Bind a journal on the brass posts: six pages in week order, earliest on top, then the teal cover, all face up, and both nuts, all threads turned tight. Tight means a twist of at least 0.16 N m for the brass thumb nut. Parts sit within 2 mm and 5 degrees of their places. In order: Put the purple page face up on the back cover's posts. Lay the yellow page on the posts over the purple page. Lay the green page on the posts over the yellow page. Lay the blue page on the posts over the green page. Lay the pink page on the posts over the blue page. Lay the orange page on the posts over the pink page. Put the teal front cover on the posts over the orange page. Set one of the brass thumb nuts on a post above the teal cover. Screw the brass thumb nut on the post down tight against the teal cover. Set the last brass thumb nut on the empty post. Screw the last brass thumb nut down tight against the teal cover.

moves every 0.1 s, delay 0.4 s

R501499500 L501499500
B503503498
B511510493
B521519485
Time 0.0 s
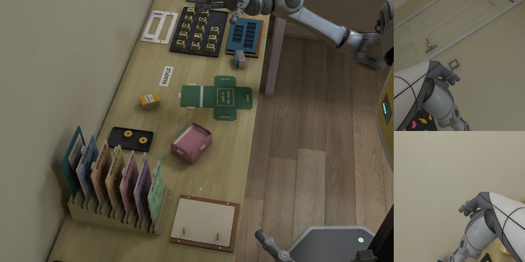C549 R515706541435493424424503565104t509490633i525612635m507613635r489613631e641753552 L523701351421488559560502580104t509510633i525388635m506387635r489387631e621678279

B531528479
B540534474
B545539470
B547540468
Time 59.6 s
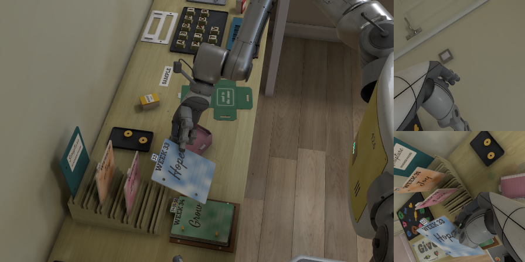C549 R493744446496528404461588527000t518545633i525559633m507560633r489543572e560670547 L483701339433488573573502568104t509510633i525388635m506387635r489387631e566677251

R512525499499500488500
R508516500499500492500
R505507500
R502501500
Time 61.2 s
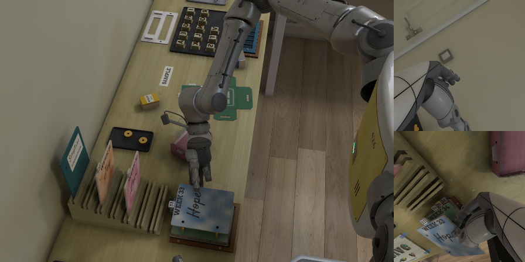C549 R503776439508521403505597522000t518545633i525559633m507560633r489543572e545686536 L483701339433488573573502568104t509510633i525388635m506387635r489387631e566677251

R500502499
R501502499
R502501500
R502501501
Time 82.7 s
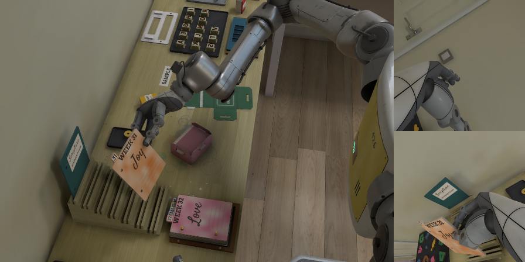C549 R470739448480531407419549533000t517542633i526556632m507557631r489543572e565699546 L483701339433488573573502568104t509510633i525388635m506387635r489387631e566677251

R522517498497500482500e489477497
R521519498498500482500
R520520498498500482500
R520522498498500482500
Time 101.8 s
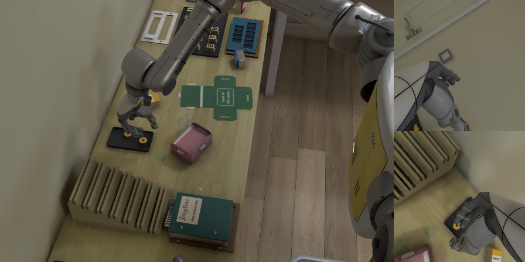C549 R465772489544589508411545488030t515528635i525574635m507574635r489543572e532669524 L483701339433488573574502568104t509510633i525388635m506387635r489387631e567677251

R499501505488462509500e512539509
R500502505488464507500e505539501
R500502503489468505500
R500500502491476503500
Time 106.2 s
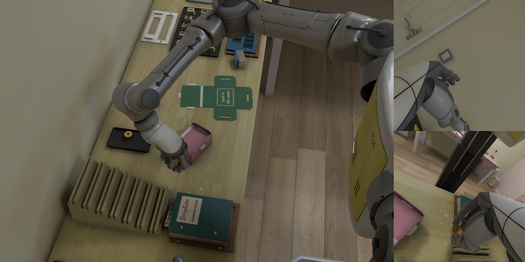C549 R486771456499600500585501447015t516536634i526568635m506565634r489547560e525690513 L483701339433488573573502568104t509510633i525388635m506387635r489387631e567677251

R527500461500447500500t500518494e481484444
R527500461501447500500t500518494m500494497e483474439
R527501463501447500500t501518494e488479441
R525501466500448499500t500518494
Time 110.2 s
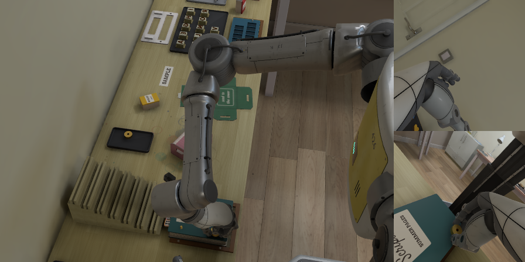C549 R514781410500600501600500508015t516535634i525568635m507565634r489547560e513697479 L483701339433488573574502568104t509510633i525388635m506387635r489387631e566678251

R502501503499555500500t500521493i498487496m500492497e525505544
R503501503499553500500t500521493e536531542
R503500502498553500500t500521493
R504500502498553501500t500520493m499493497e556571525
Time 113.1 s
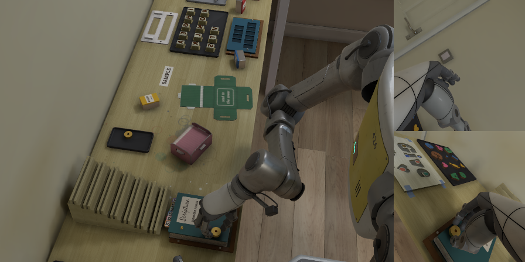C549 R515779410500600501405500468022t515532635i526570636m507569635r489547560e565757496 L483701339433488573574502568104t509510633i525388635m506387635r489387631e566678251

R500498502498447499500r500500503
R499498502499447499500r500500502e447423495
R498498501500447499500
R499498501500448499500e456450466
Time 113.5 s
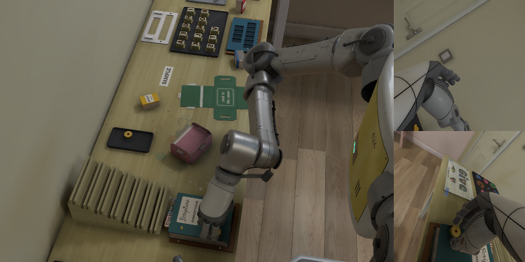C549 R515779410499600502447501415028t515528635i526573636m507572635r489544568e551735516 L483701339433488573573502568104t509510633i525388635m506387635r489387631e567677251

R500497500500447499500
R501497499499446498500
R502497499500446498500
R502498499501447499500
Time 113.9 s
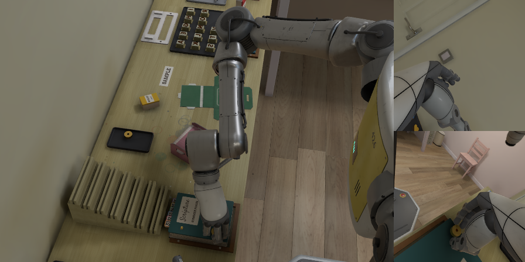C549 R514779411498600501531502405028t515529635i525573636m507572636r489544571e531705515 L483701339433488573573502568104t509510633i525388635m506387635r489387631e567677251

R501499499501447500500e481496449
R501499499501446500500
R501498500501446500500
R501498500501446500500e490493454
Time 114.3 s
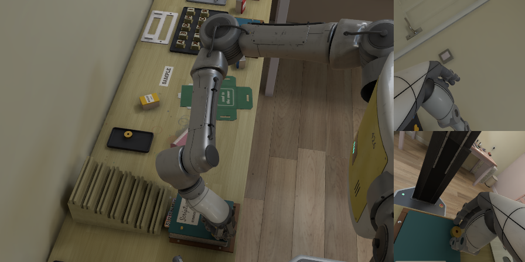C549 R514779411499600499584501446028t515529635i525573636m507572636r489544571e519698498 L483701339433488573573502568104t509510633i525388635m506387635r489387631e567677251

R501499500502446500500
R502499500502447501500e494490462
R502499500501447501500
R502500500501446501500
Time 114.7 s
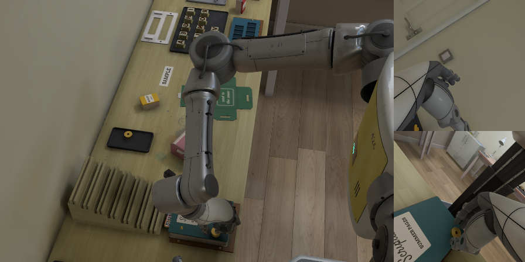C549 R514778410500600499596501530028t515529635i525573636m507572636r489544571e513697479 L483701339433488573573502568104t509510633i525388635m506387635r489387631e567677251

R501502500501447501500e498490479
R502503500500454500500
R502503501500461500500
R502503501500468501500
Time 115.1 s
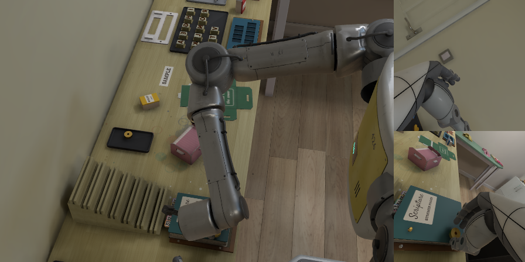C549 R515779410500600499547501588028t515529635i525573636m507572636r489544571e510693465 L483701339433488573573502568104t509510633i525388635m506387635r489387631e566678251

R501503501500473501500
R501501500500483501500
R502500500
hold
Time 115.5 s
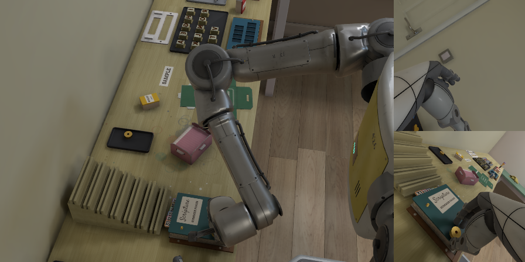C549 R515780410500600500485500599028t515529635i525573636m507572636r489544571e510689459 L483701339433488573574502568104t509510633i525388635m506387635r489387631e566678251

hold
R501500501500502500500t500502500i500498500m500498500
R501500501500503500500t501506500i500494500m500494500
R501500501500503500500
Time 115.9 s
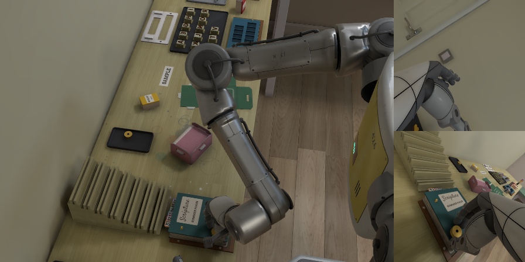C549 R515781410500600500465500594028t515529635i525573636m507572636r489544571e509687458 L483701339433488573574502568104t509510633i525388635m506387635r489387631e566678251

R501500501500504500500t500502500i500499500m500499500
R501500501500505500500t501510497i500497499m500497498r500500499
R501499500500507500500t502521493i499492497m499492496r500500497
R501499500500514500500t503526490i498488496m499489495
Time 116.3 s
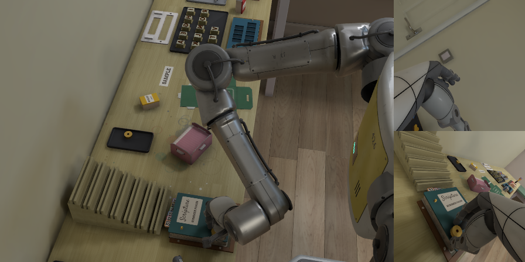C549 R515781410500600500468500595022t515531635i525569636m507569636r489544571e509687458 L483701339433488573573502568104t509510633i525388635m506387635r489387631e566678251

R501499501500523500500t502526489i498486495m499488494r500500497
R500499501500536500500t502527489i498485494m500488494r500500497
R500499501500546500500t503529488i498483493m500487494r500500497
R500499502500551500500t503529488i497482493m500488495r500500497
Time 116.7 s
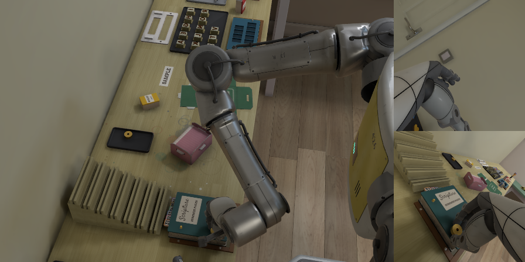C549 R515781410500600500477500597017t516535634i526568635m506567635r489544569e510688458 L483701339433488573573502568104t509510633i525388635m506387635r489387631e566678251

R500499502500553500500t503529488i496483494r500501497
R500499502500553500500t502528489i496484495m500491497r500501497e503510522
R501500502499552500500t502526490i497485495m500493497r500501497
R501500503499552500500t502524491i498486496
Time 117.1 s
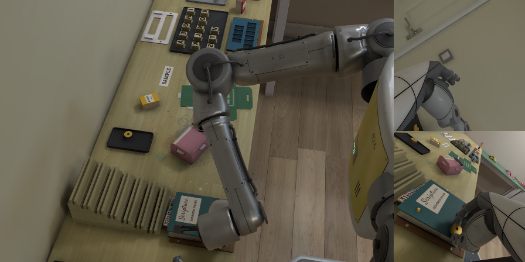C549 R515781410500600500532500595014t516536633i527568635m506564633r489544565e510693460 L483701339433488573573502568104t509510633i525388635m506387635r489387631e566678251

R502499503500553499500t501521493i498489497m500495498r500501498e508508538
R502499504500553499500t501518494i498491497m500497499
R502500504499552500500t501516495i498492497m500498499r499502499
R502500504499552500500t500514496i499493498m500499500e517506549
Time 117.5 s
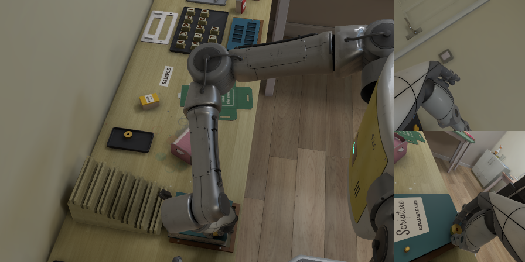C549 R514781409499600500589501545014t516535634i526567635m507563634r489545562e512697470 L483701339433488573573502568104t509510633i525388635m506387635r489387631e566678251

R503500504499553500500t500513496m500498499e519503548
R503500503499553500500t500516495i499492497m500496498e521502547
R503500503500553501500t500516495i498491497m500495498
R503500503500552501500t500517495i498490497m500494498
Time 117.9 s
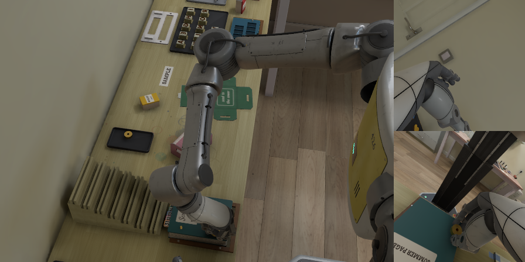C549 R514781410500600501596501470016t516534634i526567635m506565634r489546560e516701487 L483701339433488573574502568104t509510633i525388635m506387635r489387631e567678251

R504499502498552500500t501520493i497487496m500492497e536528538
R505499501498552500500t501521493e547554531
R505499501499552501500t501521493i497486496m500492497e554569518
R503499500499553502500t500520493
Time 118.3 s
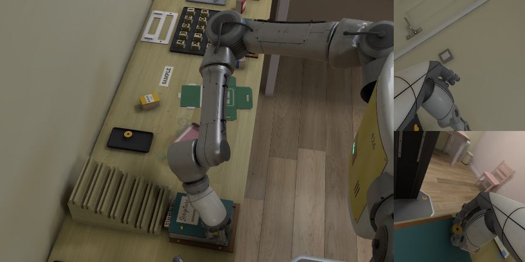C549 R514781410500600502547502412016t516535634i526568635m506566635r488547560e524701506 L483701339433488573574502568104t509510633i525388635m506387635r489387631e567677251

R502499499499553502500t500518494i498486496m500493498
R502499499500553502500t500516494i498488496m500495498
R502499499501553502500t499515495i499489496m500496498
R501499499501553502500t499513496i498491497m501497499e529552449
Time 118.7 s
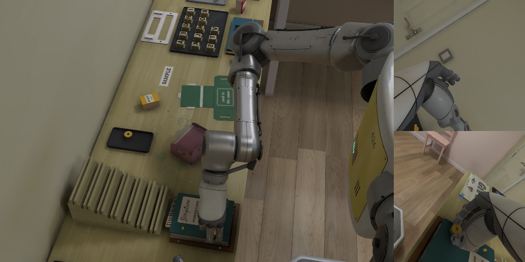C549 R515781411502600501473501404015t516536634i526569636m506565635r488547560e541720519 L483701340433488573574502568104t509510633i525388635m506387635r489387631e567677251

R501499499501551501500t499513496m501498499
R501499499501543501500t499515495i498490497m500497499
R501499499501533501500t499515495m500497499
R501499499501528501500t500516495e507515463
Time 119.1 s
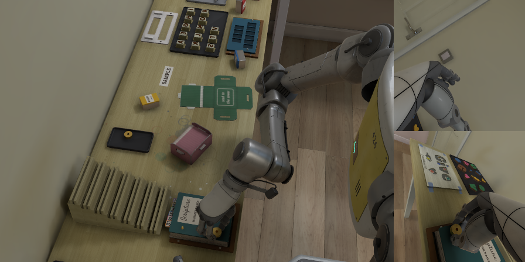C549 R515782411501600500419501441015t516535634i526568635m506564635r488547560e561748509 L483701339433488573574502568104t509510633i525388635m506387635r489387631e567677251

R501499499501525501500t500517495m500496499
R501499499501516501500t500518495i498490497
Rt500518495
Rt499516495
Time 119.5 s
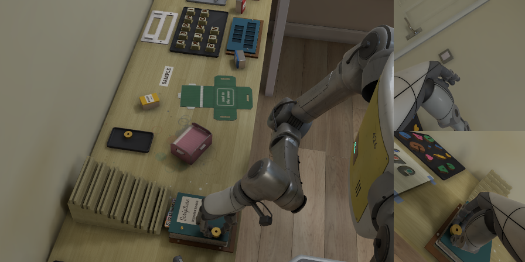C549 R515782410501600499400501505016t516534634i526567635m507564635r488547560e569762488 L483701339433488573573502568104t509510633i525388635m506387635r489387631e566678251

Rt499514495i498491497m500497498
Rt499510497i499494498m500498499
R501498500t500504500i500498500m500499500
R501497500500498500500t500500501i500501500m500500501
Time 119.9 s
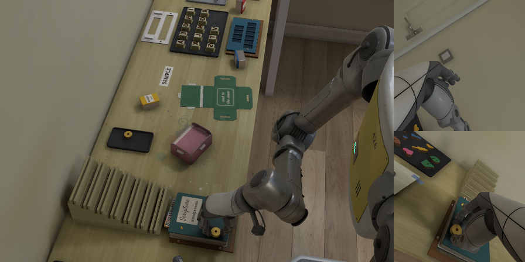C549 R515782410500600500403500525015t516535634i526568635m506564635r488547560e571765479 L483701339433488573573502568104t509510633i525388635m506387635r489387631e566678251

R501496500500489500500t500499500m500501500
R501495500500477501500i500501499e490489528
R501494500499463501500t500499499i500501500m500501499e484479547
R501494501499453500500t500498499i500503500m500502499e480468558
R501495502499448500500t499496499i500504500m500506499r500498503e477459560
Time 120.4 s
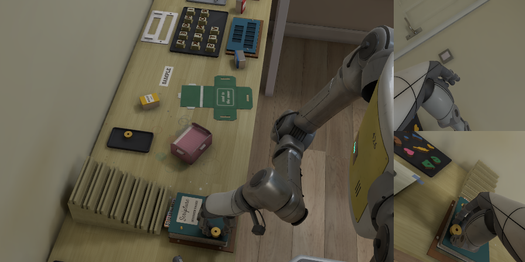C549 R515781410501600500402501522018t516533635i527569636m506566636r488547560e571765479 L483701339433488573573502568104t509510633i525388635m506387635r489387631e566678251

R501495501499447500500t499496500i499503500r500499505e473451556
R501496501499446500500t500498500i499501500m500504500r500499506
R501498501499447499500r501499506
R500498502499447499500r501499505
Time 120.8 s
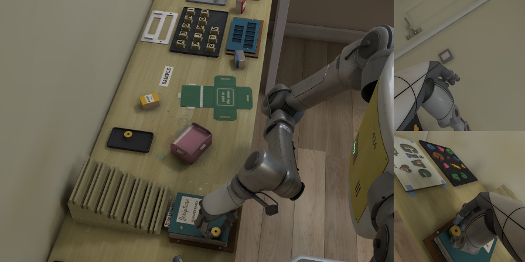C549 R515780410500600501406500466022t515531634i526571635m506568635r488547560e565757497 L483701339433488573574502568104t509510633i525388635m506387635r489387631e566678251

R500498502499447499500r501498504
R499498502498447499500r500499503
R499498501499447499500e449433477
R498498501500448499500
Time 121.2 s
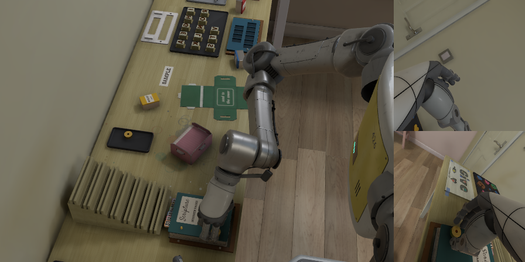C549 R515779410499600502449501414028t515529634i525573635m506573635r489545566e551734516 L483701339433488573573502568104t509510633i525388635m506387635r489387631e567677251

R500498500500447499500
R501497499500446499500
R502498499500446499500
R502498499501446499500
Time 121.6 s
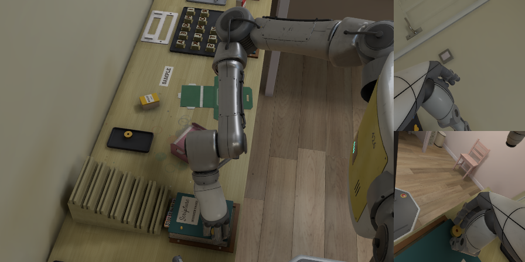C549 R515779411499600501524501403028t515529634i525573635m506573635r489544571e531705515 L483701339433488573573502568104t509510633i525388635m506387635r489387631e567677251

R502499499501446499500
R501499499501446499500e484495448
R501499500501446500500
R501499500501446501500
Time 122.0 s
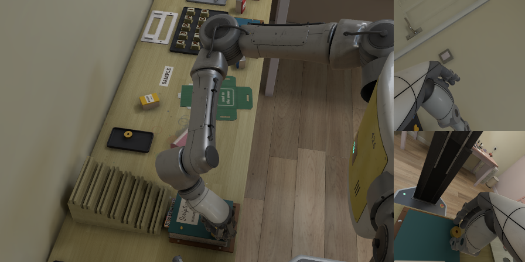C549 R514779411499600499589501455028t515529634i525573635m506573635r489544571e519698498 L483701339433488573573502568104t509510633i525388635m506387635r489387631e567677251

R501499500501447501500e492491458
R502499500502447501500
R502500500502446501500
R502501500501446501500
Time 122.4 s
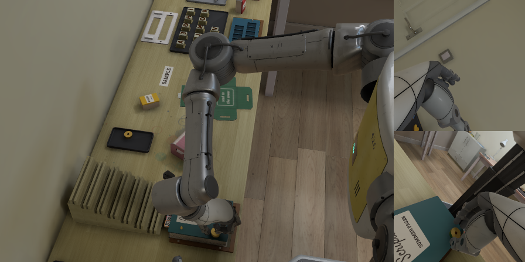C549 R514779410500600499595500531028t515529634i525573635m506573635r489544571e513697478 L483701339433488573573502568104t509510633i525388635m506387635r489387631e567678251

R502502500500447501500e498489480
R501502500500454501500
R501503500501462501500
R502503501501469501500
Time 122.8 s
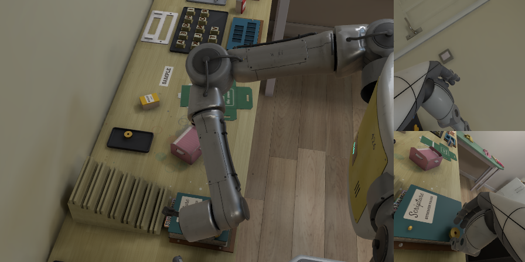C549 R515779410500600499554500584028t515529634i525573635m506573635r489544571e510693464 L483701339433488573573502568104t509510633i525388635m506387635r489387631e566678251

R502502501500474500500
R501501501500484500500
hold
hold
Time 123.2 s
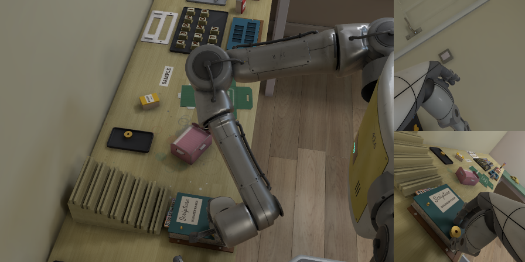C549 R515780410500600500490500599028t515529634i525573635m506573635r489544571e510689459 L483701339433488573574502568104t509510633i525388635m506387635r489387631e566678251

hold
R501500500499501500500t500502501i500497500m501498501
R501501500499503501500t500503501i500495500m501496501
R501500500500504501500t501504500i500495500m500496500
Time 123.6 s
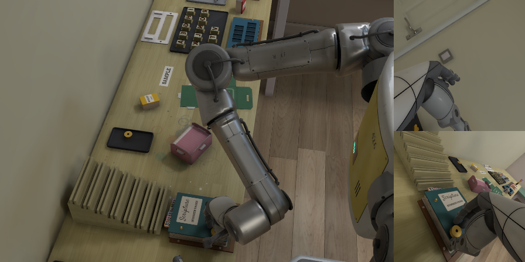C549 R515781410500600500466500594028t515529634i525573635m506573635r489544571e509687458 L483701339433488573574502568104t509510633i525388635m506387635r489387631e566678251

R502500501500504500500t501505500i500495500m500495500
R502500501500504500500t501511497i499495499m499495498r500500499
R501500501500506500500t503527491i498488496m499488495r500500497
R501500500500514500500t505540481i497481492m499483491
R501499501500524500500t504535484i497482493m500487494r500500497
